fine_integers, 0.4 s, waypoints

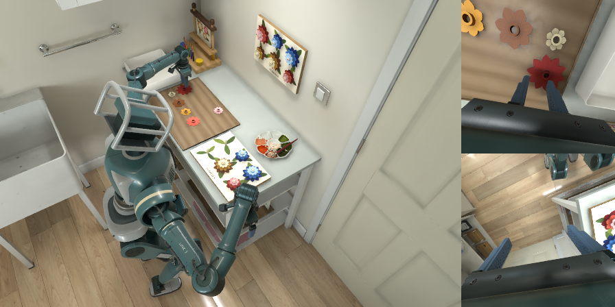R 330 -338 182, 0 1 -100, -1 100 1, 110. L 404 654 78, -1 0 -100, -15 99 0, 34. Base. Camera 35 -843 1335, 26 57 -78, 92 -39 2
33047,-33752,18224,146,-31385,-101,11000,40357,65432,7778,2379,-31241,10,3392,0,0,0

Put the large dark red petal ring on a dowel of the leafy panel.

33051,-33749,18244,146,-31385,-101,11000,40491,67569,7678,2370,-31271,-98,3392,15,-4,0
